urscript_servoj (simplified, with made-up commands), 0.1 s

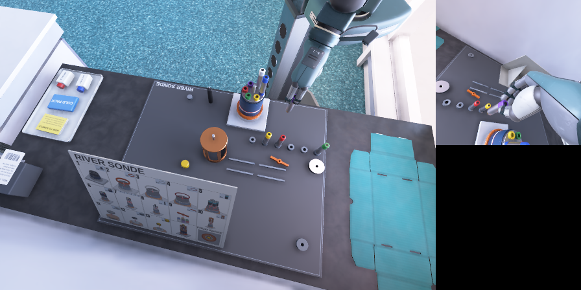R joints 50 2 132 9 1, 356 -333 257, 1 0 -100, 63 -78 0, 9, tips 16 34 124, 24 58 125, 6 58 125. Torso joints 612. Base. Camera 621 -610 732, -35 7 -93, 25 97 -2
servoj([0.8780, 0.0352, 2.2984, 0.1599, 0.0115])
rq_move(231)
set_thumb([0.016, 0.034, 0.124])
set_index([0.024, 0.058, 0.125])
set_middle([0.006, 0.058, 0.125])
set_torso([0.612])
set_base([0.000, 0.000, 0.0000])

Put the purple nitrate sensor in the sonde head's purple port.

servoj([0.9661, -0.0611, 2.2735, 0.2791, -0.0012])
rq_move(255)
set_thumb([0.017, 0.049, 0.119])
set_index([0.022, 0.049, 0.122])
set_middle([0.005, 0.050, 0.121])
set_base([0.000, 0.000, 0.0003])
